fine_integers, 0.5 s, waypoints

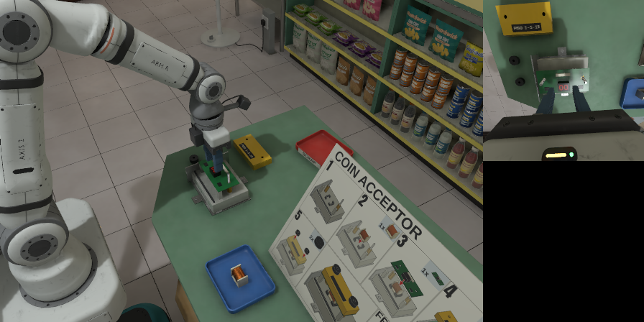R 471 43 110, 1 0 -100, 1 -100 0, 35. Base. Camera 195 -640 807, 33 64 -69, 87 -49 -4
47052,4254,10960,31390,172,108,3517,0,0,0

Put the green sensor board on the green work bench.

47052,4203,8300,31409,-308,144,3517,8,0,1
